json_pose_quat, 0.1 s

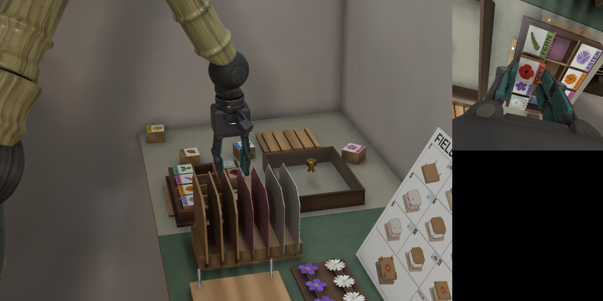R 673 -210 82, 1 1 -100, -80 59 0, 45. Base. Camera -394 -1237 832, 64 63 -43, 69 -73 -4
{"arm": {"position": [0.673, -0.210, 0.082], "rotation": [0.007, -0.450, 0.893, 0.004], "gripper": 0.045}, "base": [0.000, 0.000, 0.000]}

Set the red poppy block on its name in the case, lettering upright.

{"arm": {"position": [0.673, -0.210, 0.071], "gripper": 0.035}}
